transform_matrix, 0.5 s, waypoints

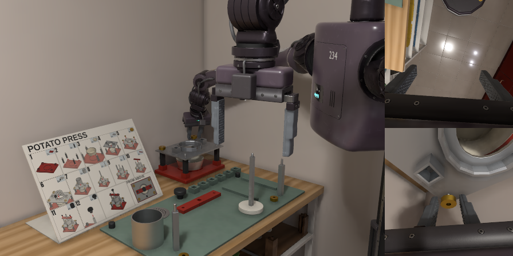R 366 -800 123, 8 -43 -90, 98 20 -1, 36. L 377 277 423, 0 0 -100, -78 62 0, 110. Base. Camera 530 888 615, -9 -96 -26, -100 10 -1
right matrix: -0.185 0.979 0.082 0.366 0.878 0.203 -0.434 -0.800 -0.441 -0.008 -0.897 0.123; gripper: 0.036
left matrix: -0.623 -0.783 0.001 0.377 -0.783 0.623 0.001 0.277 -0.001 0.000 -1.000 0.423; gripper: 0.110
base: 0.000 0.000 0.000

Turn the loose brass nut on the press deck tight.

right matrix: -0.803 0.449 0.391 0.362 0.404 0.893 -0.197 -0.803 -0.438 0.000 -0.899 0.124
left matrix: -0.622 -0.783 -0.004 0.377 -0.783 0.622 0.003 0.278 0.000 0.004 -1.000 0.423
